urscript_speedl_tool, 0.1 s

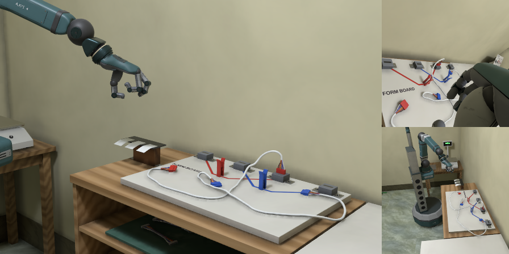R -167 260 1409, 14 99 -2, 98 -14 -15, 24, tips 17 20 107, 16 74 108, 6 44 74. Base. Camera 505, 0 24 97, 100 -2 0

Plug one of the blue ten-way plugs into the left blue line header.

speedl(in_tool([0.000, 0.000, 0.000, 0.00, 0.00, 0.00]), a=5)
rq_move(191)
set_thumb([0.000, 0.000, 0.000])
set_index([0.000, 0.000, 0.000])
set_middle([0.000, 0.000, 0.000])
set_base([0.000, 0.000, 0.00])
